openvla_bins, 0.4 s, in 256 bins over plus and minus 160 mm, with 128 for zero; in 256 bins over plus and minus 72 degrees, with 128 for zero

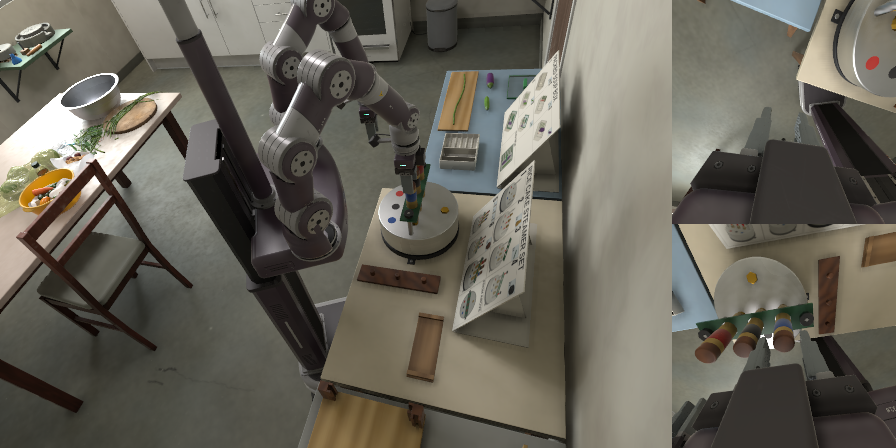R 206 -116 1177, 21 64 74, -28 76 -59, 44. L 126 -310 1429, 20 64 74, -17 77 -62, 36. Base. Camera 1116, -21 -64 -74

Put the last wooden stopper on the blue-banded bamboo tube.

121 134 96 131 136 138 121 128 128 128 128 128 128 97 128 128 128
